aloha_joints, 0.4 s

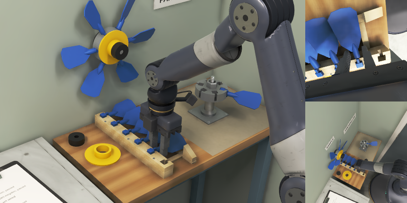R joints 6 37 92 0 51 94, 494 -50 35, 0 -1 -100, -99 17 0, 30. Torso joints 507. Base. Camera -160 814 831, 53 -67 -52, -76 -64 5
[0.113, 0.639, 1.608, -0.008, 0.896, 1.632, 0.27, 0.507, 0.000, 0.000, 0.000]

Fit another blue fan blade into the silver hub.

[0.113, 0.642, 1.608, -0.009, 0.893, 1.633, 0.00, 0.507, 0.000, 0.000, 0.000]
